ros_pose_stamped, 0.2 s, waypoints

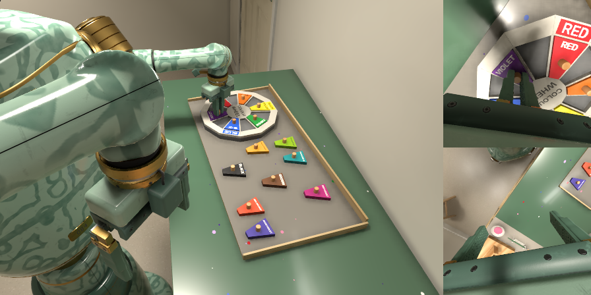R 411 -27 378, 0 0 -100, 0 100 0, 110. L 108 626 54, -1 1 -100, 25 97 1, 11. Base. Camera 616 -193 749, -39 63 -67, 86 51 -1
right_pose: {position: {x: 0.4108, y: -0.0274, z: 0.3779}, orientation: {x: -0.001, y: 1.000, z: 0.000, w: 0.002}}
right_gripper: {position: 0.1100}
left_pose: {position: {x: 0.1079, y: 0.6264, z: 0.0544}, orientation: {x: -0.125, y: -0.992, z: -0.003, w: 0.003}}
left_gripper: {position: 0.0115}
base: {forward: 0.0000, left: 0.0000, turn_left: 0.000}

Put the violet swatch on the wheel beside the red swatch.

right_pose: {position: {x: 0.4110, y: -0.0277, z: 0.3778}, orientation: {x: 0.000, y: 1.000, z: 0.001, w: 0.003}}
left_pose: {position: {x: 0.1081, y: 0.6264, z: 0.0534}, orientation: {x: -0.125, y: -0.992, z: -0.004, w: 0.003}}
left_gripper: {position: 0.0003}
base: {forward: 0.0002, left: -0.0001, turn_left: 0.000}
